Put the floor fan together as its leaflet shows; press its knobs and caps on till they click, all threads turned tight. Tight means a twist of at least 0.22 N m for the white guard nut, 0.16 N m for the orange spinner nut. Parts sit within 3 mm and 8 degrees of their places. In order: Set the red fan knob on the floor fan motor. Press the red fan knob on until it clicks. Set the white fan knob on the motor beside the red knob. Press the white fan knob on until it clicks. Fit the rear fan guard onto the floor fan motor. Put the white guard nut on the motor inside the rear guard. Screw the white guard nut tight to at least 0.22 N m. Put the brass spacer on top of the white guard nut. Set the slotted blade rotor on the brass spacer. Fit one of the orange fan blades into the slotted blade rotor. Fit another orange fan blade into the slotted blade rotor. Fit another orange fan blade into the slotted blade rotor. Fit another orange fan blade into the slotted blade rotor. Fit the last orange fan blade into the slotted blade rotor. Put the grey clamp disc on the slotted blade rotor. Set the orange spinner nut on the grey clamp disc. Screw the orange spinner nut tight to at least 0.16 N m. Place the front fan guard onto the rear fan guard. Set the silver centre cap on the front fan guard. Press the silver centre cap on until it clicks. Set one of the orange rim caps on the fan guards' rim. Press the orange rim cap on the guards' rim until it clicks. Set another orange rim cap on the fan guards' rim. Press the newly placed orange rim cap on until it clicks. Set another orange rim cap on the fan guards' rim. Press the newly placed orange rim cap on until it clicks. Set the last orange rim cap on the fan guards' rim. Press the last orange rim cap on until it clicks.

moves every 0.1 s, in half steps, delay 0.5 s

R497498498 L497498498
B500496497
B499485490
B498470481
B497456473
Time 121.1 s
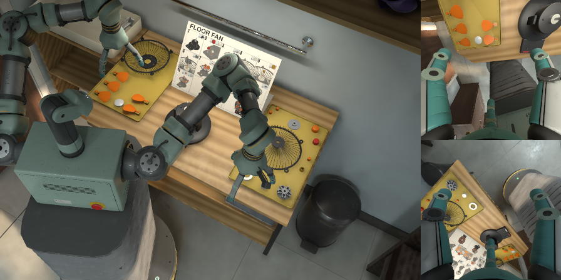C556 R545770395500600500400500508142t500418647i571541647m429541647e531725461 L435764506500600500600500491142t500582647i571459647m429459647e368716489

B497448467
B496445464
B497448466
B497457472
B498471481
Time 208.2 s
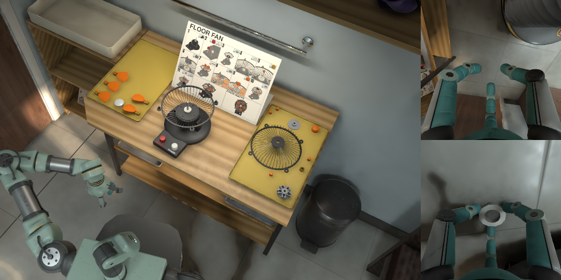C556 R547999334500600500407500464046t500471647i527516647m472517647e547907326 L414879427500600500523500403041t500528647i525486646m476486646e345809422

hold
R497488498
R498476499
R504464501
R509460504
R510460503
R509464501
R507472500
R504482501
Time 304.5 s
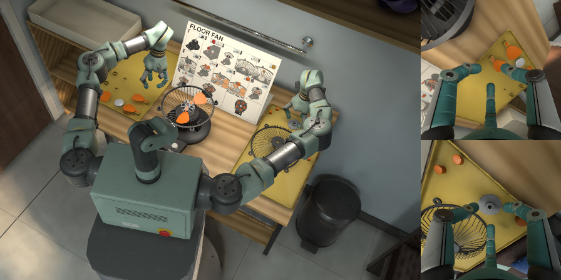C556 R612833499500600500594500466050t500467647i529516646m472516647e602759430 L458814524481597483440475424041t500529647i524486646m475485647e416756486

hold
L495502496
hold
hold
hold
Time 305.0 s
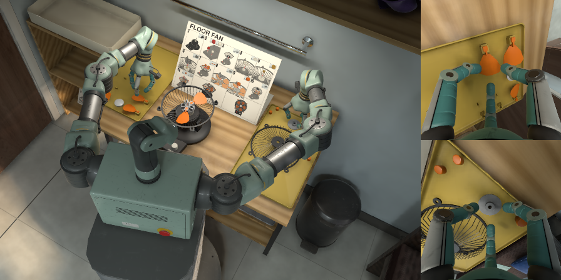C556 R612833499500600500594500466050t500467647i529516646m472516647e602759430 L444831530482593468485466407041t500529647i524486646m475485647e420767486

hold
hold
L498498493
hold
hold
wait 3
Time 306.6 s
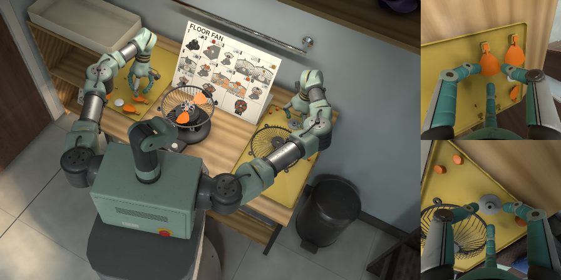C556 R612833499500600500594500466050t500467647i529516646m472516647e602759430 L444833530483593468487466407041t500529647i524486646m475485647e420768486

Lt500495500i497502500m504502500
Lt500494500i496502500m504503500
L496498495498502499500t500494500i496502500m504503500
Lt500498499i499500499m501501499
Lt500493497i493504497m508505497
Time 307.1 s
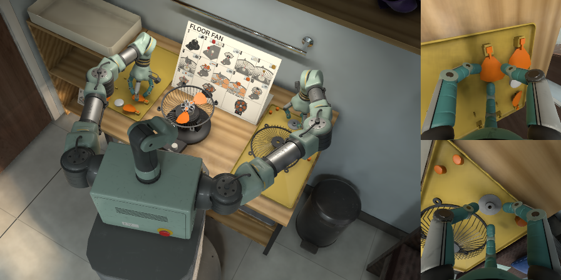C556 R611833499500600500594500466050t500467647i529516646m472516647e602759430 L443838529484593467490465407041t500529647i524486646m475485647e420772486

Lt500494497i493505497
Lt500493498i492505498m509505497
Lt500492497i492505497m509505497
Lt500491497i491506496m510506496
L496492495t500490496i490506495m511507495
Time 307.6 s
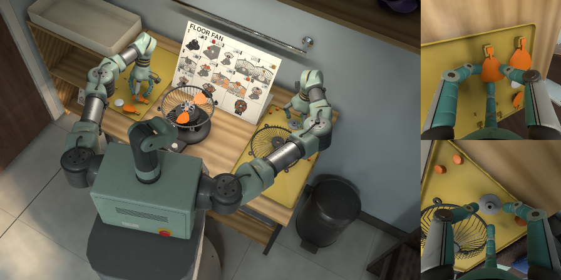C556 R612833499500600500594500466050t500467647i529516646m472516647e602759430 L444838529484593467489465407037t500525647i523486647m477486647e421772486

L496484495t500489496i489507495m512507495
L496478495503498500500t500488495i487508494m513508494
L499470494t500487495i486508494m514509494
L510452490506506499500i485509493m515509493
L526430484508514496500t500486494i484510492m516510492
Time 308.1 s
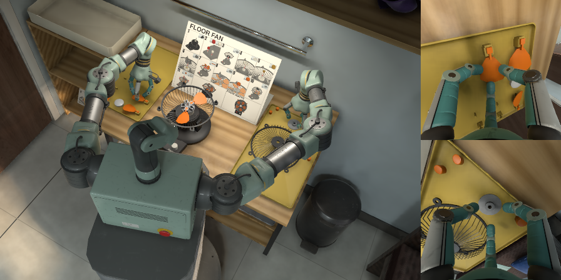C556 R612833499500600500594500466050t500467647i529516646m472516647e602759430 L444838529484593467489465407033t500525647i521488646m479487646e421772486

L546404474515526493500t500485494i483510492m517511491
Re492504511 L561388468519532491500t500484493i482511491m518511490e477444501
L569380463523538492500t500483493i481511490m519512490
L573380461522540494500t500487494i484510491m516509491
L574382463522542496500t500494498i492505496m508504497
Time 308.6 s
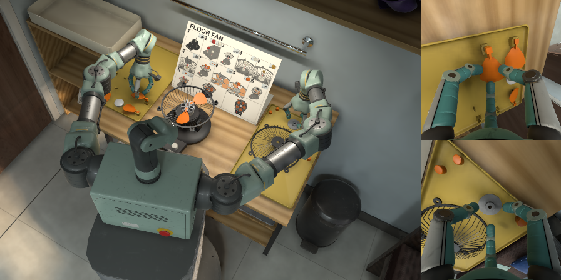C556 R611833499500600500594500466050t500467647i529516646m472516647e602759430 L445832528483594469488467406033t500524647i521487646m479487647e418769486

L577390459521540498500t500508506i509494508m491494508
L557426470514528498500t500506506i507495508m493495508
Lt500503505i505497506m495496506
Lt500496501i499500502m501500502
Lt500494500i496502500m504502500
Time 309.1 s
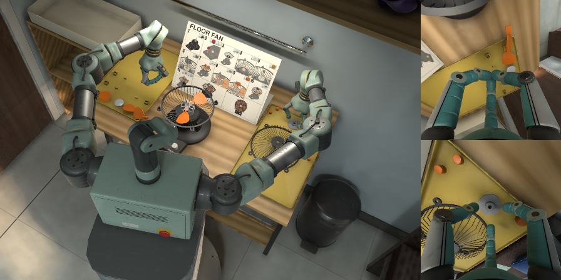C556 R612833499500600500594500466050t500467647i529516646m472516647e602759430 L459808522483598488463483409000t500509640i506497639m494497639e412756486

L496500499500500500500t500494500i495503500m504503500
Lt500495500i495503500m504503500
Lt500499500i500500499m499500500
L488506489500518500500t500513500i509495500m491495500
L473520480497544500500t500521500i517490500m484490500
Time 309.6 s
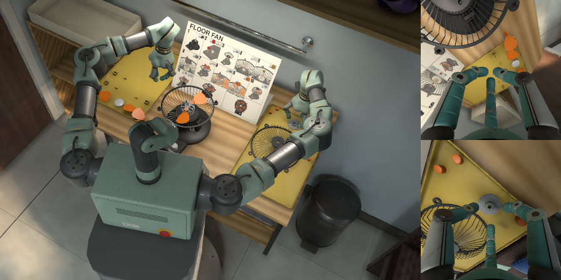C556 R612833499500600500594500466050t500467647i529516646m472516647e602759430 L468797518482598499449490415010t500512647i512493647m488493647e416746485

L456538468496576502500
L447550461495596504500
L446562458494608505500i504498500m496498500
R497496498 L449570461493612510500
L456576465493612512500
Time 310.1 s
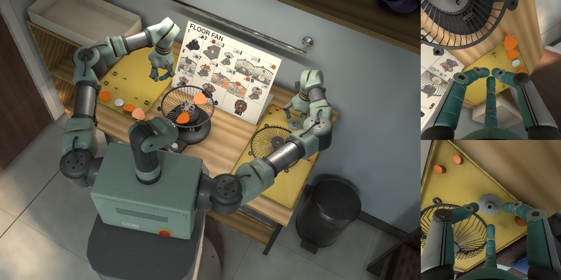C556 R612833499500600500594500466050t500467647i529516646m472516647e602759430 L467797518482598500444490418013t500514647i512493646m487493646e416746485

L458578467494612515500
L459578468493612517500
L458576467493610520500
L464564471494592518500
L474548478495570514500
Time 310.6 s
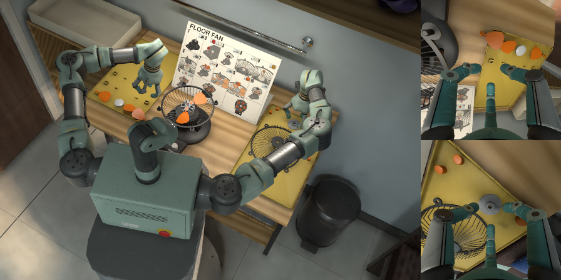C556 R611832499500600500594500466050t500467647i529516646m472516647e602759430 L457810510481598510404484478041t500528647i524486647m476486647e401751484

L484528488496544509500
L490516493498524506500
L494506495
hold
L497498498500500500500
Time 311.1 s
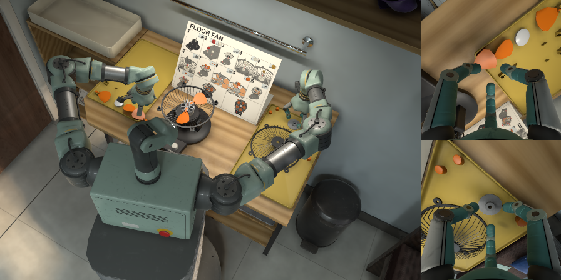C556 R611833499500600500594500466050t500467647i529516646m472516647e602759430 L448827504481596521420472554041t500528647i525486647m476486647e392755481

hold
hold
hold
hold
hold
L498498499
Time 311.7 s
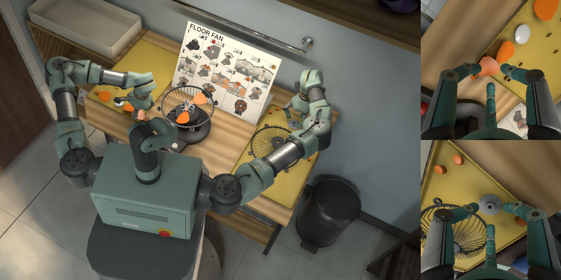C556 R611833499500600500594500466050t500467647i529516646m472516647e602759430 L447830503480595523431470566041t500528647i525486647m476486647e390756481

hold
hold
L498498499
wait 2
L502510497495500504500
L506522495491500509500
L506528495491500509500
L501524498
L497518500
L493516502
L494510501
Lt500495500i496502500m504502500
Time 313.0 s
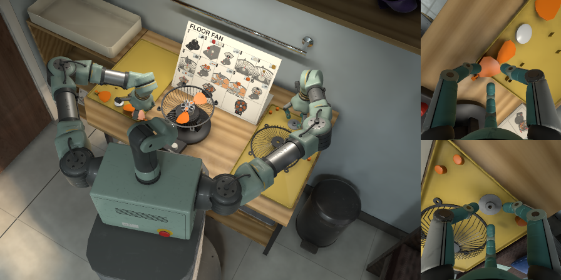C556 R611833499500600500594500466050t500467647i529516646m472516647e602759430 L447832503479596520431471567041t500528647i525486647m476486647e392757482

Lt500494500i495503500m505503500
L498498499497502500500t500494500
Lt500498499i498501499m502501499
Lt500490495i488507494m512507494
Lt500481491i477513487m522513488
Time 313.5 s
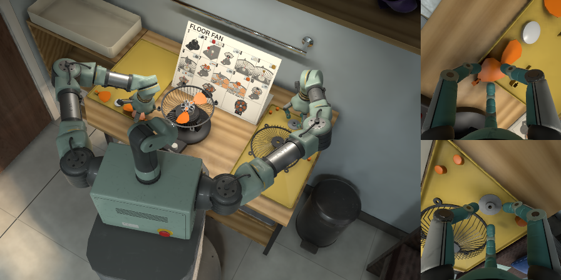C556 R611833499500600500594500466050t500467647i529516646m472516647e602759430 L447837503476595518432470567041t500528647i525486647m476486647e394760482

Lt500475488i470517482m529517483
Lm528516483
Lm525514485
L497494498m522512486
L498486499t500492497i489507494m509504497
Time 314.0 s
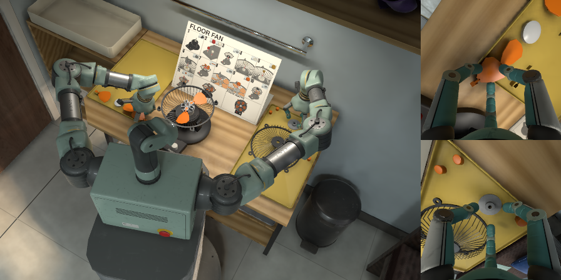C556 R611833499500600500594500466050t500467647i529516646m472516647e602759430 L447837503476596517433471568035t500525647i523487647m478487647e394760482

L498480499503498500500t500490496i487507492m511505495
L498482499t500506506i507496507m492494509
Lt500503505i505496506m493495508
Lt500499504i503497505m495495507
Lt500495501i499500502m500500502
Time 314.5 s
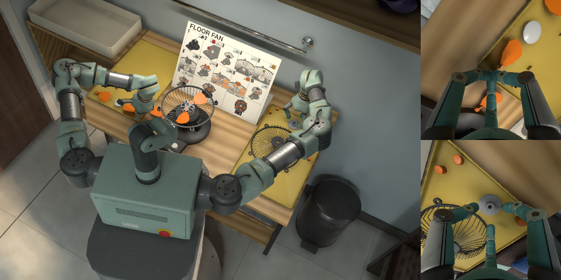C556 R611833499500600500594500466050t500467647i529516646m472516647e602759430 L447837503476596517433471568000t500509640i506497639m495499637e394760482

Lt500494500i497502501m504502501
Li498501500m502501500
L497490500t500512500i507496500m493496500
L496476502t500521500i515491500m484491500
L505472511492506494500t500522500i517490500m483490500
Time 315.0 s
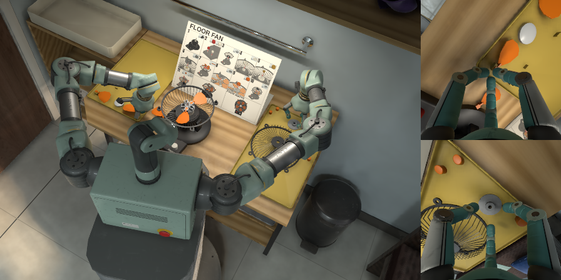C556 R611833499500600500594500466050t500467647i529516646m472516647e602759430 L447834503476595518432470567008t500512647i511494646m489494646e394758482

L519480519482512487500
L533496526474518481500
L539504528473520480500
L543506529474522478500
L543506529473522476500
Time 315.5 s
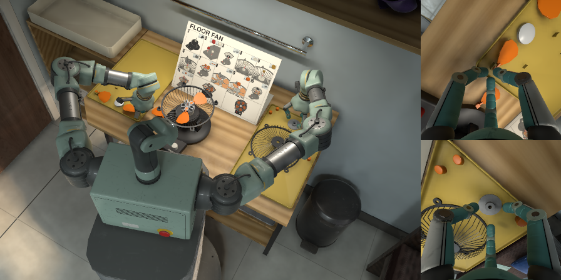C556 R611833499500600500594500466050t500467647i529516646m472516647e602759430 L447833504476595518432470567018t500517647i514491647m486492647e394757482

L538506525476520475500
L534506522479518478500
L525504516485514484500
L516502512490510490500
L509500504495504494500
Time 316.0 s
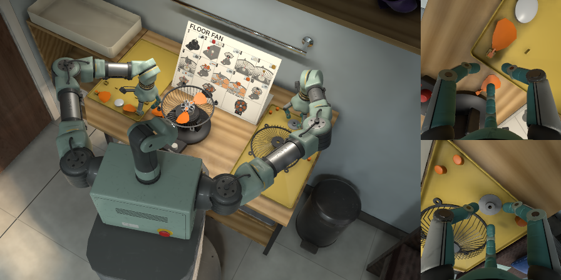C556 R611833499500600500594500466050t500467647i529516646m472516647e602759430 L454832509489599504439491578046t500531647i527484647m474485647e395759483

hold
hold
hold
hold
hold
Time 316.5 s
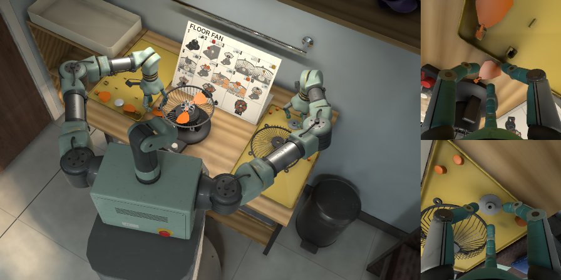C556 R611833499500600500594500466050t500467647i529516646m472516647e602759430 L462833513503599489449511585046t500531647i527484647m473484647e400764484

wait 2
L500500497
L501502496
L505506494500498500500
L506508492
L506508492
L505508494500498500500
L505508494
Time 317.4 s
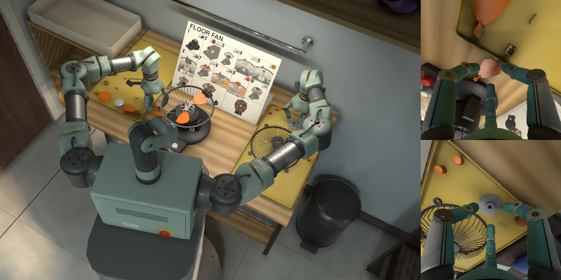C556 R611833499500600500594500466050t500467647i529516646m472516647e602759430 L463834513505599488450513586046t500531647i527484647m473484647e400764484

L505510494
L505510494
L504510495
L504510495
L502510497
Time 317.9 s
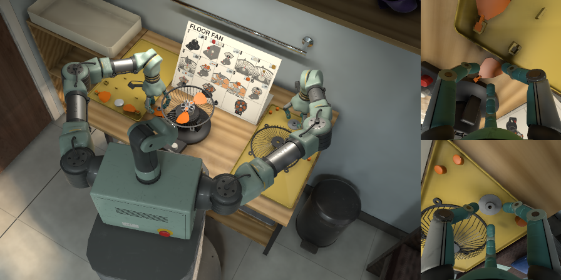C556 R611833499500600500594500466050t500467647i529516646m472516647e602759430 L464836512505599488449513585046t500531647i527484647m473484647e401765484

L501510496
L500508497
L500506497
L500504497
L498504499
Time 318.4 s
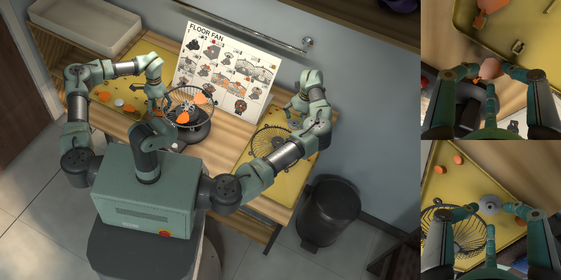C556 R611833499500600500594500466050t500467647i529516646m472516647e602759430 L466838512505599488448513585046t500531647i527484647m473484647e402767484

L497504498
L498498499
Lt500501500
hold
Lt500501500
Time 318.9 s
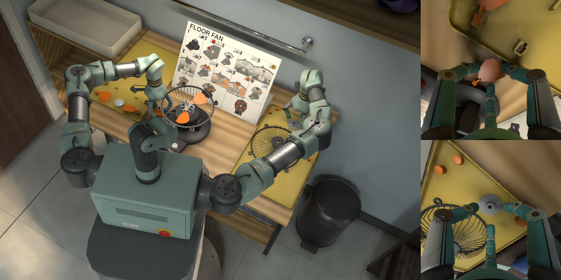C556 R611833499500600500594500466050t500467647i529516646m472516647e602759430 L466840511505599488448513585046t500530647i527484647m473484647e402769484

hold
Lt500502500
Lt500496500i495503500m505503500
L497498498
L498498496500502500500i495503500m505503500
Lt500495500i495503500m505503500
Li495503500m505503500
L497498498t500495500i499501499m505503499
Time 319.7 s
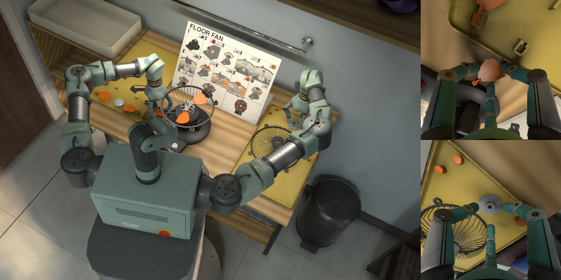C556 R611833499500600500594500466050t500467647i529516646m472516647e602759430 L466840511505599488448513585046t500531646i527484647m474485647e403769484

Lt500500499m506503499
Lt500496499i494504498m505503498
Lt500488495i482510492m516509492
Lt500479491i472515485m525515484
Lt500475488i468518480m529517480
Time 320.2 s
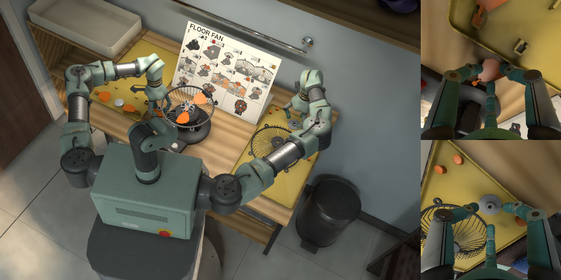C556 R611833499500600500594500466050t500467647i529516646m472516647e602759430 L466840511504599488449513585033t500526647i522488648m480488647e403768484

hold
hold
L498494499
L497490498502498501500
L496482499
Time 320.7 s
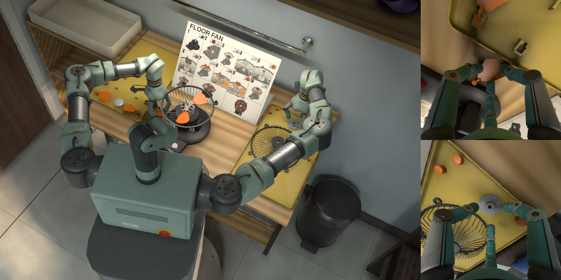C556 R611833499500600500594500466050t500467647i529516646m472516647e602759430 L466840511505599488449513585033t500525647i522488648m481488647e402768484

L494476501500498500500
L490470503
L486468505
L479464509
L475464511
L472466512
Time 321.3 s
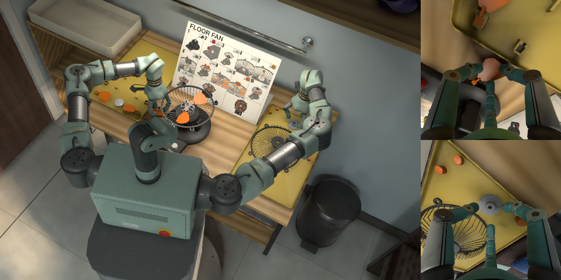C556 R611833499500600500594500466050t500467647i529516646m472516647e602759430 L466839511504599488448512585033t500525647i523488648m481488647e402768484

L476470510
L484478505
L490486503
L494492501
hold
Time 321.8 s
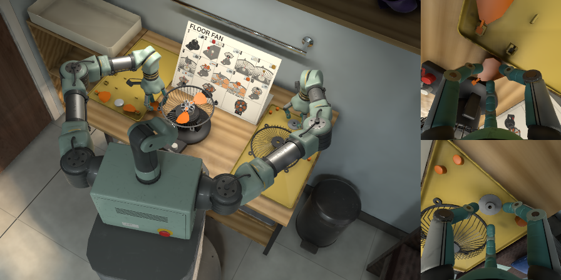C556 R611833499500600500594500466050t500467647i529516646m472516647e602759430 L462832513504599488448513585033t500525647i523488648m481488647e400763484

L497496498
hold
hold
hold
hold
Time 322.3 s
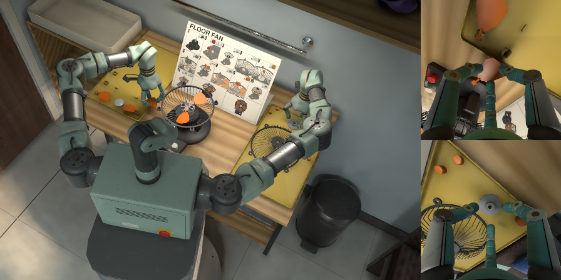C556 R611833499500600500594500466050t500467647i529516646m472516647e602759430 L460828515504599488448513585033t500525647i523488648m481488647e398761484

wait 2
L498460499
L500418497502496501500
L509372491502476511500
L520358480501450523500
L545364461502428531500
L570386442506416536500
L596428422510412537500
L606466412513414537500
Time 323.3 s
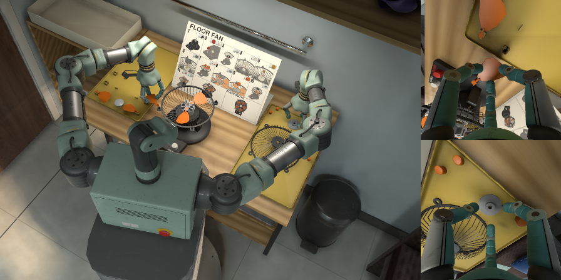C556 R611833500500600500594500466050t500467647i529516646m472516647e602759430 L460820515504599488447512584033t500525647i523488648m481488647e398757483

L591502423512428531500
L563518444511446523500
L534520468508468513500
L516514482505482506500
L507506490
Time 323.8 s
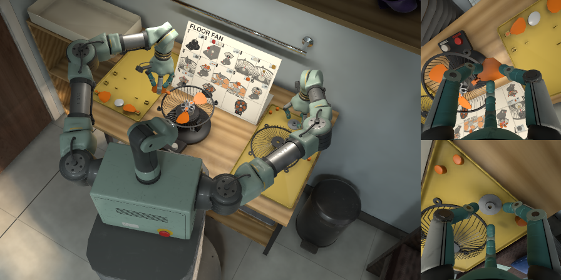C556 R611833499500600500594500466050t500467647i529516646m472516647e602759430 L473796504486598490410492542033t500525647i523488648m481488647e413738483

hold
L500498497
hold
hold
hold
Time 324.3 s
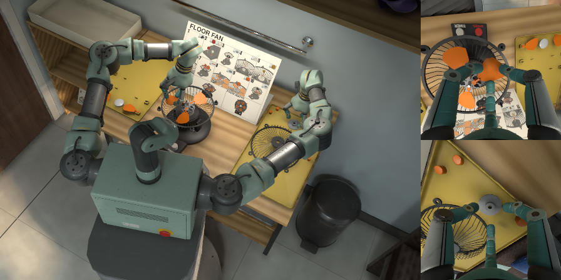C556 R611833499500600500594500466050t500467647i529516646m472516647e602759430 L484799495475596490403476510033t500525647i523488648m481488647e430739483

hold
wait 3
L497504498498496499500
L496510495498494499500
L496512495498494499500
L498508496498496499500
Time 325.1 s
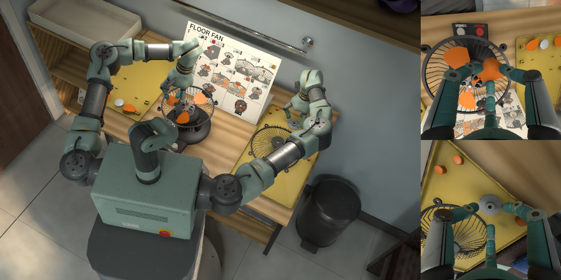C556 R611833499500600500594500466050t500467647i529516646m472516647e602759430 L485799495475596490403476510033t500525647i523488648m481488647e430739483

L497504498
hold
L498500496
L498498496499500502500
L500500500486496502500
L499500504472492502500
